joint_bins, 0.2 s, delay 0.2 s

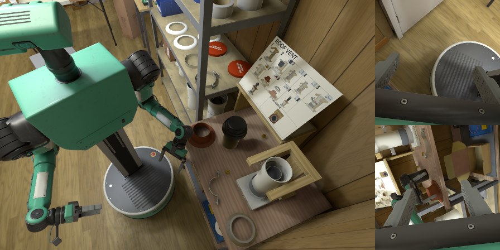R joints -35 3 26 133 80 -88 16, 286 -220 922, 38 81 -44, -22 -38 -90, 68. L joints -28 5 5 130 47 -91 -69, 299 155 840, 15 -64 -75, -97 -26 3, 110. Torso joints 735. Base. Camera 665 -17 1813, -43 35 -83, 65 76 -1

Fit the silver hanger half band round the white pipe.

128 128 128 128 128 128 128 158 137 137 106 124 80 140 115 255 128 128 128 128
